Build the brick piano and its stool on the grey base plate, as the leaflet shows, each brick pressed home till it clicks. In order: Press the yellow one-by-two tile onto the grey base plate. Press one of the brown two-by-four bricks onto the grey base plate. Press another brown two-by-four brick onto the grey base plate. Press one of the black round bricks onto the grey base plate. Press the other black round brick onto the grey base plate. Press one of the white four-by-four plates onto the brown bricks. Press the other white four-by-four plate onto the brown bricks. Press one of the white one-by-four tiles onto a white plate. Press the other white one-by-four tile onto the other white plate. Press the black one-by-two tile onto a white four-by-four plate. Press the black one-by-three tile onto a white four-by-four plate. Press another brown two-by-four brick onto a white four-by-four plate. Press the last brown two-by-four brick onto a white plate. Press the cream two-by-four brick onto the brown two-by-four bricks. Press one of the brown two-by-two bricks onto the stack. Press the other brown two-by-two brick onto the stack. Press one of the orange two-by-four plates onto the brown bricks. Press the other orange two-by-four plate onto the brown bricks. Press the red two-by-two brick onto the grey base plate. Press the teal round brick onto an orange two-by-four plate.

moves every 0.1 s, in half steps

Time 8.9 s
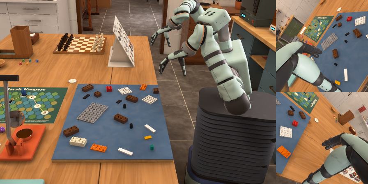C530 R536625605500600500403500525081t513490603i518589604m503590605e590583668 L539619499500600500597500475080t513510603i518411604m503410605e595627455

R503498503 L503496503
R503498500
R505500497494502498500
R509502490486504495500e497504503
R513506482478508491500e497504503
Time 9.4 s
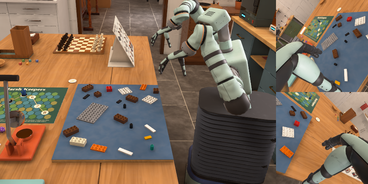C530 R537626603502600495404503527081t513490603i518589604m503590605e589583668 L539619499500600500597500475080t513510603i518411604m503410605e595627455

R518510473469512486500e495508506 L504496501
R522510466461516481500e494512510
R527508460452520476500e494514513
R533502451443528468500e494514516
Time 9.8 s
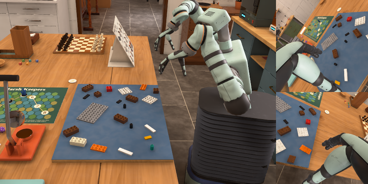C530 R542628595513593465410526534081t513490603i518589604m503590605e589585670 L539619499500600500597500475080t513510603i518411604m503410605e595628455

R538494445437534460500e494514516
R538484443431542452500e494518519
R536470441426550442500e493522520
R531452442424556429500e491522522
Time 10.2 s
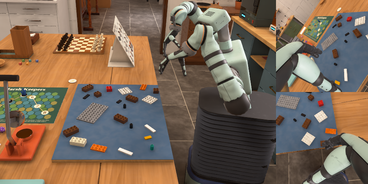C530 R550624580522555420440572534081t513490603i518589604m503590605e588588674 L539619499500600500597500475080t513510603i518411604m503410605e595628455

R522436448420560418500e494522524
R510422458418562408500e494526527
R491408474415562400500e493532529
R470396492415562394500e495532530
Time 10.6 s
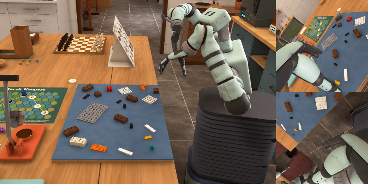C530 R550605569491490401511599489081t513490603i518589604m503590605e587592679 L539618499500600500597500475080t513510603i518411604m503410605e595627455

R447396514412562392500e495534530
R429402538409560392500e498534533
R412420566410560393500
R403446591412562392500
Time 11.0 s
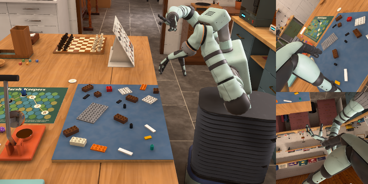C530 R532584578428468438551536422081t513490603i518589604m503590605e588598686 L539618499500600500597500475080t513510603i518411604m503410605e595627455

R403480609413562393500
R412514620419562396500e502540531
R429546622426560397500e507534531
R451572618433560400500e510528528
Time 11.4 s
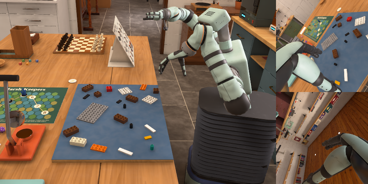C530 R511589604403520487503454411081t513490603i518589604m503590605e590605693 L539619499500600500597500475080t513510603i518411604m503410605e595627455

R476586608441558407500e508528524
R500594596448556411500e510524522
R519596587458552417500e511522521
R537590576467548425500e512518519
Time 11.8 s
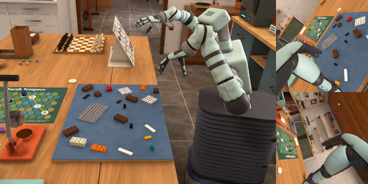C530 R511611626435576502435446447081t513490603i518589604m503590605e593610698 L539618499500600500597500475080t513510603i518411604m503410605e595628455

R548582564475542432500e509520516
R553566552481538440500e508514512
R551556545488532447500e506510508
R549542538493526456500e505510507
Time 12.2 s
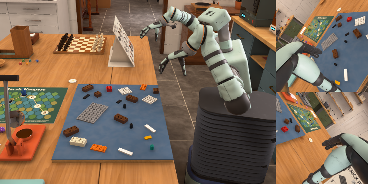C530 R522628638476597501406477477081t513490603i518589604m503590605e595613702 L539618499500600500597500475080t513510603i518411604m503410605e595627455

R544532531495520463500e502514507
R537524522498516472500e502508504
R528514517499512480500e500504503
R519506512501506487500
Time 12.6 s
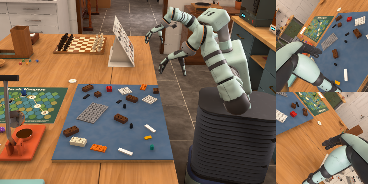C530 R531635643497600500401497490081t513490603i518589604m503590605e597615703 L539619499500600500597500475080t513510603i518411604m503410605e595627455

R510502506
hold
hold
hold
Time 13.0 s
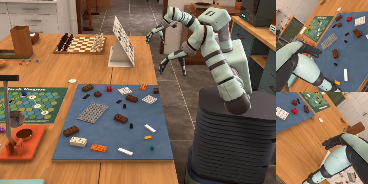C530 R532635644500600500400500490081t513490603i518589604m503590605e597615703 L539619499500600500597500475080t513510603i518411604m503410605e595627455

R503496500
hold
hold
R504494501
hold
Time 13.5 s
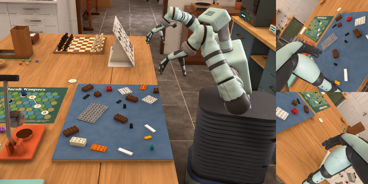C530 R532635644500600500400500490081t513490603i518589604m503590605e597615703 L539619499500600500597500475080t513510603i518411604m503410605e595627455

R504496501
hold
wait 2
B501505503
B504515509
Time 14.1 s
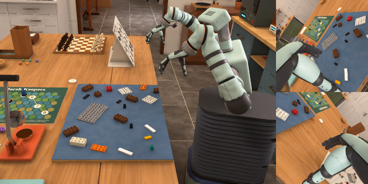C530 R532635642500600500401500490081t513490603i518589604m503590605e596615702 L539618498500600500597500475080t513510603i518411604m503410605e595627454

B507527515
B509538521
R498496487 B510546526
B512553530
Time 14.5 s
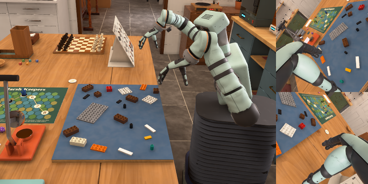C530 R520635621500600500401500484081t513490603i518589604m503590605e581615684 L536619477500600500598500481080t513510603i518411604m503410605e596628436

B513559533
B513561534
B513561535
B513559534
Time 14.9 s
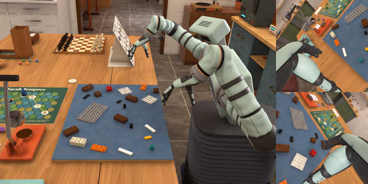C530 R503635576500600501404500472081t513490603i518589604m503590605e559615651 L536619435500600500600500493080t513510603i518411604m503410605e599627406

B512556531
B511549527
B509540523
B507530517
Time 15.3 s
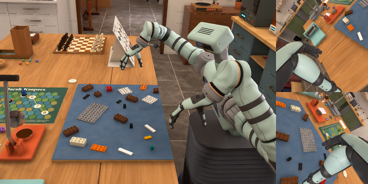C530 R495635545500600501406500465081t513490603i518589604m503590605e543615623 L539619407500600501600500501080t513510603i518411604m503410605e604627382

B505519510
B502508504
hold
hold
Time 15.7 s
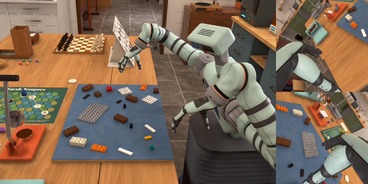C530 R494635541500600500407500464081t513490603i518589604m503590605e540615616 L539618404500600500600500502080t513510603i518411604m503410605e606627376

hold
hold
hold
Ri499500500m500494500
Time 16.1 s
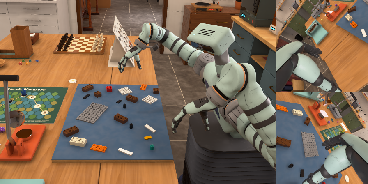C530 R494635540500600501407500464081t513490603i518589604m503590605e540615616 L539619403500600500600500502080t513510603i518411604m503410605e606627376

Ri498500500m500472495
Ri496500500m501453477
Ri496500500m501457464
Rm503476467
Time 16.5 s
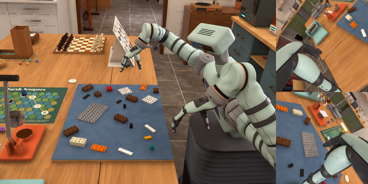C530 R494635541500600500407500464063t513490603i514589604m505540578e540615616 L539618404500600500600500502080t513510603i518411604m503410605e606627376

Rm502492481
Rm500498493 L503496503
Rm500499495
Rm500500496
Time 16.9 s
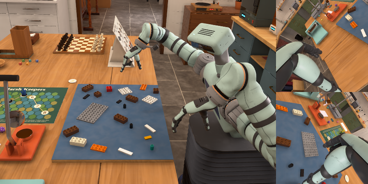C530 R494635541500600500407500464060t513489603i513588604m505537564e540615616 L539618404500600500600500502080t513510603i518411604m503410605e606627376

Re510484504
Re520466505
Re520462499
Re520464499
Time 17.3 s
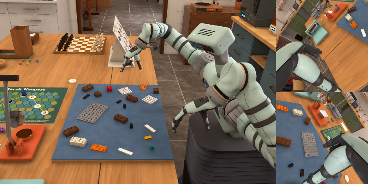C530 R494635541500600501407500464060t513489603i513588604m505537562e544609617 L539619404500600500600500502080t513510603i518411604m503410605e606627376

Re520466499
hold
hold
hold
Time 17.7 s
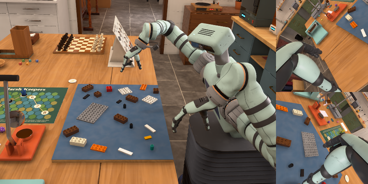C530 R494635541500600500407500464060t513489603i513588604m505537562e546604617 L539619404500600500600500502080t513510603i518411604m503410605e606627376

R506506487500490500500t500504501i500496501
R512514471500478500500t500508501i500491498
R515518459500470500500t500511497i500488492
R517524454500466500500t500512491i500490489
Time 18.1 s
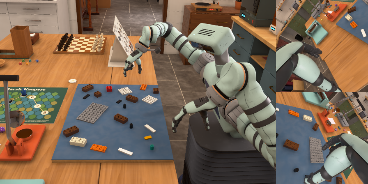C530 R496638535500600501413500450047t513497604i513577603m505537562e543606615 L539618404500600500600500502080t513510603i518411604m503410605e606627376

R519526452499464499500t500512487i500491488
R519524452499464499500t500510489i500490493
R517524451499466501500t501511494i501490497
R516526452499466501500t501510497i501491499
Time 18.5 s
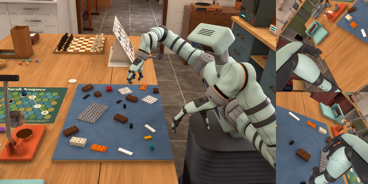C530 R499645522499600501432500427024t514513591i514563592m505537562e537610610 L539618404500600500600500502080t513510603i518411604m503410605e606627376

R517526454499466499500t500506499
R517526454499466499500
R517526454500464500500
R519526452500464500500
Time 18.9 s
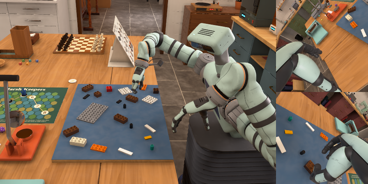C530 R503651511500600501455501411018t513518590i514559592m505537562e531616604 L539618404500600500600500502080t513510603i518411604m503410605e606627376

R516526452497466500500t501502500
R517526454497466500500t500501499i500497499e475528465
R517528454500466500500t500501500i500501500
R519528452500466500500t500501500i500501500
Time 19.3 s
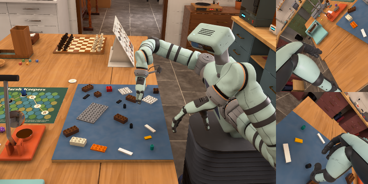C530 R506658500500600501480501402016t514519590i514558591m505537562e525622595 L539618404500600500600500502080t513510603i518411604m503410605e606627376

R519530452499466499500
R516530452497466500500
R517532454499466501500
R517532454499466501500
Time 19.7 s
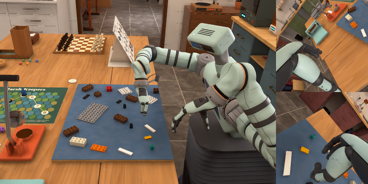C530 R510666489500600500507500400015t514520590i514559591m505537562e520630584 L539619404500600500600500502080t513510603i518411604m503410605e606627376

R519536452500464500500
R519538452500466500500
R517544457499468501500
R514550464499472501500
